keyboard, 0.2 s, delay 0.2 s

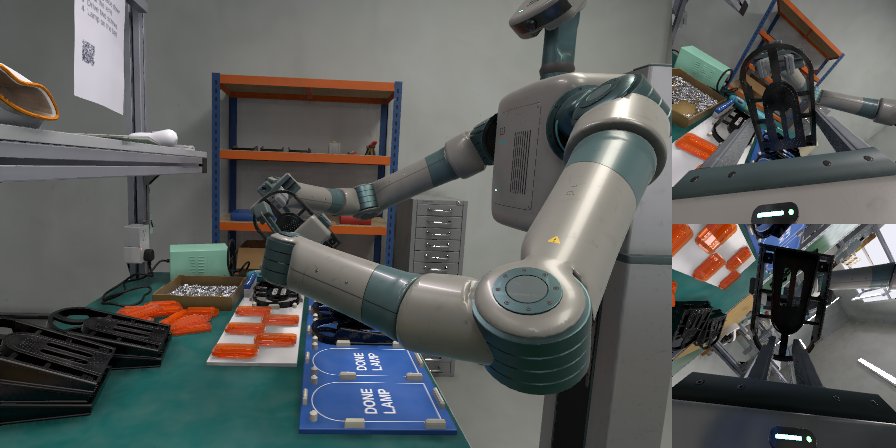R -128 88 875, 12 7 -99, 70 -72 3, 31. L -64 152 866, 1 6 100, 70 -71 3, 111. Base. Camera 328, 0 13 99, 100 -4 0

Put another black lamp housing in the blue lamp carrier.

R> x31 L> x11
